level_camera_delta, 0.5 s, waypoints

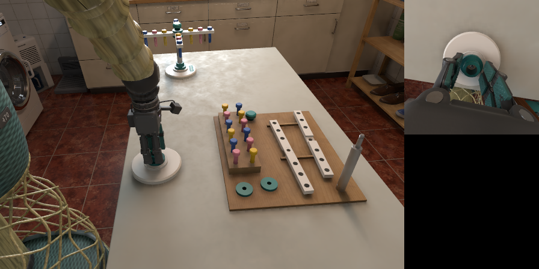R -144 516 589, 1 100 0, 2 0 -100, 47. Base. Camera 573, -2 62 79, 100 2 0

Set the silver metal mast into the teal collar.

R541454491501490501484 B500500500
